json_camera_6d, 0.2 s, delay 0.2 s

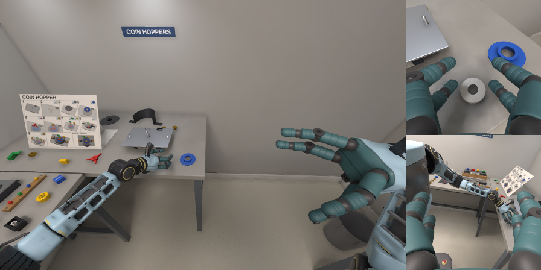R 163 56 233, -99 9 8, -2 -74 67, 112, tips 19 -66 131, 19 66 131, -19 66 131, -19 -66 131. L -186 109 700, 45 -7 89, 85 33 -41, 47, tips 19 32 131, 19 -31 131, -19 -31 131, -19 31 131. Base. Camera 574, 0 -78 -63
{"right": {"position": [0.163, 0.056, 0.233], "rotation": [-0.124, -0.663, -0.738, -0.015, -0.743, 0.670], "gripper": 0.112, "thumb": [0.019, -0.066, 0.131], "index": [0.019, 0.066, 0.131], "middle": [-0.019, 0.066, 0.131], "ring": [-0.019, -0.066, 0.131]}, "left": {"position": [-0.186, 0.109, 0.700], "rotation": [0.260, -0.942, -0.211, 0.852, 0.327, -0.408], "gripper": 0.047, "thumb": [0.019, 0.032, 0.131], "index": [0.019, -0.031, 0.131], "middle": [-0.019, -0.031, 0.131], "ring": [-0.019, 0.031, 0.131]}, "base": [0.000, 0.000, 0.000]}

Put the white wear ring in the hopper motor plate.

{"right": {"position": [0.163, 0.056, 0.233], "rotation": [-0.124, -0.662, -0.739, -0.015, -0.744, 0.668], "gripper": 0.112, "thumb": [0.019, -0.066, 0.131], "index": [0.019, 0.066, 0.131], "middle": [-0.019, 0.066, 0.131], "ring": [-0.019, -0.066, 0.131]}, "left": {"position": [-0.187, 0.116, 0.704], "rotation": [0.264, -0.939, -0.221, 0.848, 0.335, -0.411], "gripper": 0.053, "thumb": [0.019, 0.036, 0.130], "index": [0.019, -0.035, 0.131], "middle": [-0.019, -0.035, 0.131], "ring": [-0.019, 0.035, 0.131]}, "base": [0.000, 0.000, 0.000]}
